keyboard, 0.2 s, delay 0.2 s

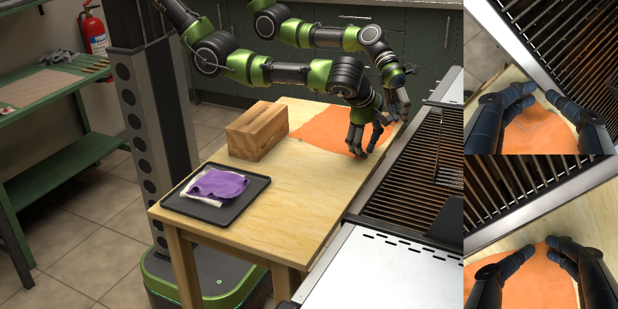R 273 669 1095, 1 100 0, -83 1 -55, 14, tips 0 -16 145, 12 15 147, -12 15 146. L 411 664 1251, 19 93 -32, 16 -35 -92, 12, tips 0 15 145, 12 -14 146, -12 -15 147. Base. Camera 687, -6 51 86, 99 11 0

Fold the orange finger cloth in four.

R> a6 r17 w7 e3 x1 index 0 -1 0 L> a9 r17 w6 i2 q1 j1 middle 0 1 0
